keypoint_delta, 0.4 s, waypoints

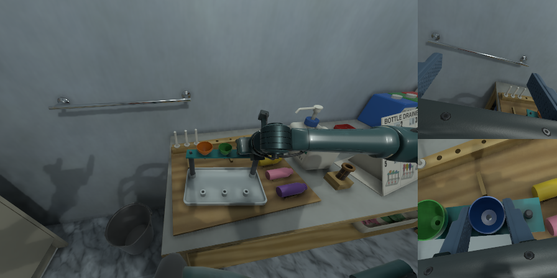R 134 346 416, -7 71 70, 99 0 11, 40. L -368 -12 134, -10 17 98, 99 -7 11, 110. Base. Head -12 36. Camera 514, 0 59 81, 100 0 0

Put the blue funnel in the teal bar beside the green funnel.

R499507499506498503498498501 L500499500 B500500500
